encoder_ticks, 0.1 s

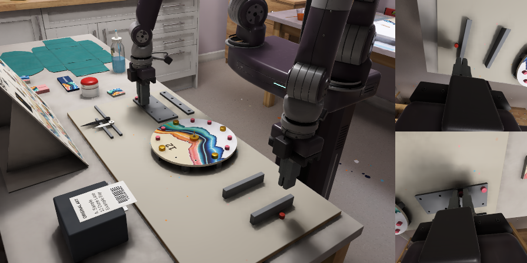R joints 16 24 38 97 0 20 -16, 399 -288 41, 1 0 -100, -1 -100 0, 11. L joints 23 18 29 110 0 23 -23, 365 317 94, 1 0 -100, 0 -100 0, 3. Torso joints 715. Base. Camera 863 685 562, -50 -70 -51, -83 56 3
2235,2323,2482,3152,2053,2277,1860,11,2308,2250,2376,3300,2050,2305,1786,3,715,0,0,2048

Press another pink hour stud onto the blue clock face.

2209,2303,2476,3164,2051,2292,1888,6,2309,2250,2376,3300,2050,2305,1786,6,715,0,0,2048
